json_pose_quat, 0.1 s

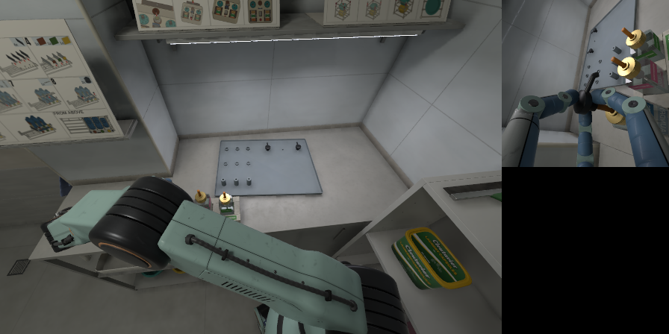R 473 308 1050, 43 -85 -30, -13 27 -95, 17, tips 0 -18 146, 14 8 146, -14 8 147. Base. Camera 41 181 1562, 61 -24 -76, -37 -93 0
{"arm": {"position": [0.473, 0.308, 1.050], "rotation": [0.141, -0.186, 0.784, -0.575], "gripper": 0.017, "thumb": [0.000, -0.018, 0.146], "index": [0.014, 0.008, 0.146], "middle": [-0.014, 0.008, 0.147]}, "base": [0.000, 0.000, 0.000]}

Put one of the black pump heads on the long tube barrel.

{"arm": {"position": [0.473, 0.308, 1.044], "rotation": [0.143, -0.189, 0.784, -0.574], "gripper": 0.003, "thumb": [0.000, -0.006, 0.140], "index": [0.002, 0.001, 0.140], "middle": [-0.002, 0.001, 0.140]}}
